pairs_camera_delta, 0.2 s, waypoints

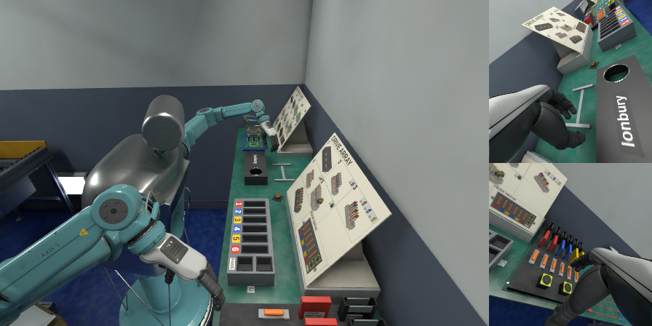R -102 249 484, 3 86 51, 93 17 -34, 96, tips 15 -12 123, 21 106 124, 4 106 125. L 132 -80 1289, 5 87 49, -60 -36 71, 35, tips 16 -22 124, 24 -72 125, 6 -72 125. Base. Camera 701, -3 -86 -52

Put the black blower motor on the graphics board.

R: position x=+0 y=+0 z=+0 rotation rx=+0.2 ry=+0.0 rz=+0.0 thumb thumb_x=+0 thumb_y=+0 thumb_z=+0 index index_x=+0 index_y=+0 index_z=+0 | L: position x=+5 y=+56 z=-93 rotation rx=+0.0 ry=-22.4 rz=-12.7 grip=-1 thumb thumb_x=+1 thumb_y=+0 thumb_z=+0 middle middle_x=+0 middle_y=+0 middle_z=+0 | base forward=+0 left=+0 turn_left=+0.0
